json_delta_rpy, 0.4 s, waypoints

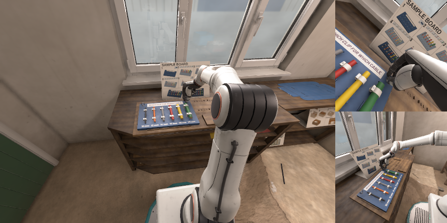R 705 -86 62, -1 1 -100, 99 16 -1, 0, tips 22 63 175, 30 85 178, 6 77 175, -14 57 94, -30 56 85. Base. Head -7 42. Camera 24 146 578, 74 -9 -67, -12 -99 0

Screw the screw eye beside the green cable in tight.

{"arm": {"position": {"x": 3.8, "y": 0.8, "z": 1.2}, "rotation": {"roll": -0.5, "pitch": -0.5, "yaw": -18.2}, "thumb": {"thumb_x": 2.3, "thumb_y": 12.5, "thumb_z": -4.4}, "index": {"index_x": 0.6, "index_y": -0.1, "index_z": 0.0}, "middle": {"middle_x": 0.4, "middle_y": -7.0, "middle_z": -3.5}, "ring": {"ring_x": -0.1, "ring_y": 0.0, "ring_z": 0.1}, "little": {"little_x": 0.8, "little_y": -0.1, "little_z": -0.4}}, "head": {"pan": 0.0, "tilt": -0.1}}
